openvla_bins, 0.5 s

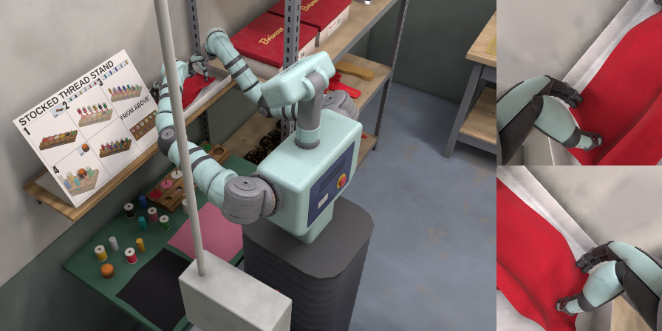R -186 -337 1910, 3 71 70, -80 -41 44, 54, tips 13 6 105, 18 73 105, 4 73 105. L -299 -226 1802, 3 71 70, 78 42 -46, 54, tips 13 -6 104, 18 -73 105, 3 -72 105. Base. Camera 1544, -2 -71 -71

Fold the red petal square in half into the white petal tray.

128 128 128 128 128 128 0 130 155 122 128 109 125 128 115 126 128 128 128 128 128 128 0 131 93 118 127 152 123 128 143 125 128 128 128
